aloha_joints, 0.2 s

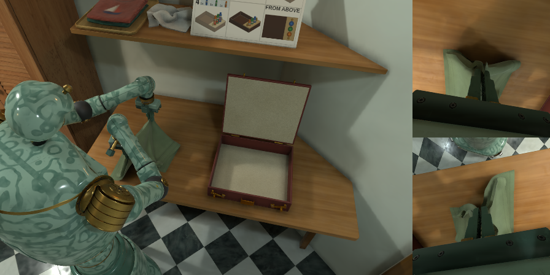R joints 43 -7 -63 98 100 -156 115, 340 80 167, 5 2 -100, -45 89 0, 4. L joints 60 13 -43 65 88 -129 -84, 570 162 169, 1 0 -100, 33 -95 0, 4. Torso joints 394. Base. Camera -105 -654 1184, 54 38 -75, 59 -81 1
[1.043, 0.226, -0.754, 1.127, 1.536, -2.247, -1.461, 0.04, 0.753, -0.117, -1.094, 1.703, 1.742, -2.723, 2.012, 0.04, 0.394, 0.000, 0.000, 0.000]

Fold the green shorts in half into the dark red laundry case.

[1.074, 0.234, -0.752, 1.157, 1.620, -2.335, -1.384, 0.04, 0.901, -0.081, -1.172, 1.722, 1.897, -2.659, 2.105, 0.00, 0.394, 0.000, 0.000, 0.000]
